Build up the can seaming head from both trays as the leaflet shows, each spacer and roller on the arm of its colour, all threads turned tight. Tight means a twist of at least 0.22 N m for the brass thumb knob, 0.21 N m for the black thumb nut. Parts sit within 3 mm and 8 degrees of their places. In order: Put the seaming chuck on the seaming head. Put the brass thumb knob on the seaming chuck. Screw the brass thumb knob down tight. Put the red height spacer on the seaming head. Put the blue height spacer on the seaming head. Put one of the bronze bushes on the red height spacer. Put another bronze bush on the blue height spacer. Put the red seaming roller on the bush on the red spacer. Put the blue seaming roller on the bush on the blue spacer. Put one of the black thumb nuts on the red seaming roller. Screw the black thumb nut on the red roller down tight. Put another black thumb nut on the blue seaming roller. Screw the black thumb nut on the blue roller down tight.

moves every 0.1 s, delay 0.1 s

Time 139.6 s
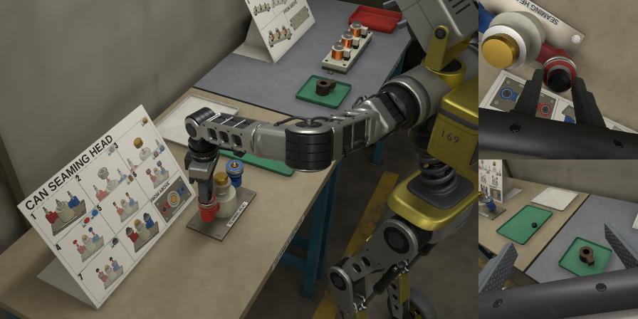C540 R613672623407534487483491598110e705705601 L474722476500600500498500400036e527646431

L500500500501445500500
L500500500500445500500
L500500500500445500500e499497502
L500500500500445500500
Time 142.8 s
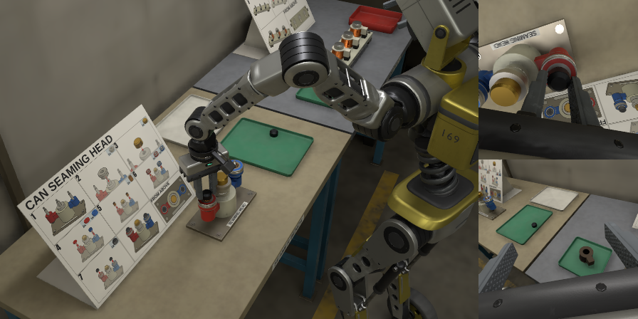C540 R613672624407534487483491598110e705705601 L474722476500600500414500449027e525619459

L499500499500532500500
L499500499499549501500e502512476
L499500499499555501500
L499500499500556500500
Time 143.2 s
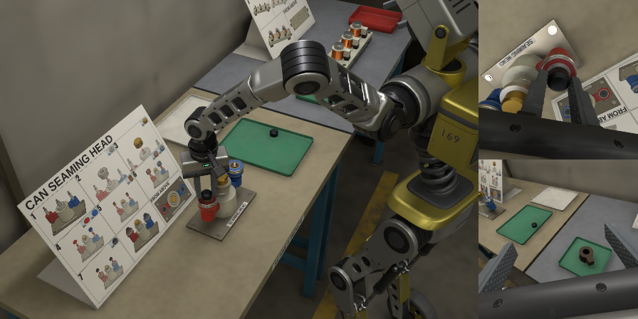C540 R613672624407534487483491598110e705705601 L474722476500600500400500498027e526623451

L499500499500556500500
L498500499500556501500
L498501499500556501500
L498501499500556501500
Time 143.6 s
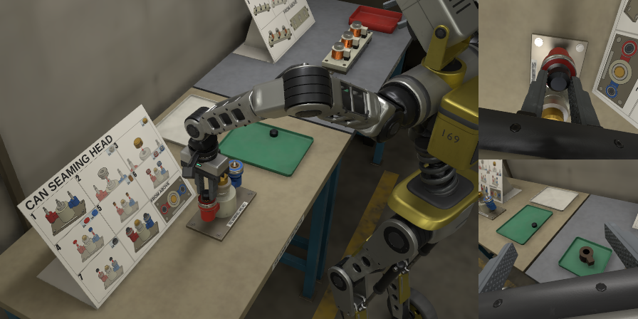C540 R613672624407534487483491598110e705705601 L475722476501600500431500572027e526629443

L498501499500556501500
L497501500500555501500
L497501500500555501500
L497501500500556501500
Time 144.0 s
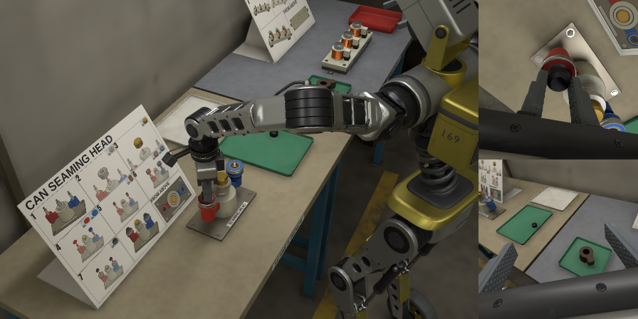C540 R613672623407534487483491598110e705705601 L475722476501600500506500600027e526635438

L497501501500556501500
L498501501500556501500
L498501501501556501500
L498501502501556500500
